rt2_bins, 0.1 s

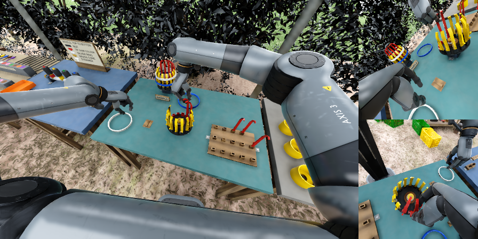R 570 22 205, -3 -47 -88, -37 83 -43, 0, tips 17 34 124, 24 54 125, 6 45 64, -14 43 56. L 512 332 153, -1 0 -100, -84 55 0, 10, tips 17 -27 124, 25 -65 125, 6 -44 75, -13 -40 66. Base. Camera 125 9 620, 60 7 -79, 11 -99 0

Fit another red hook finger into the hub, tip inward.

0 130 132 137 128 128 128 235 129 124 128 129 134 128 128 128 131 128 127 131 128 128 128 128 128 128 228 128 128 128 128 128 128 128 128 128 128 128 128 128 128 128
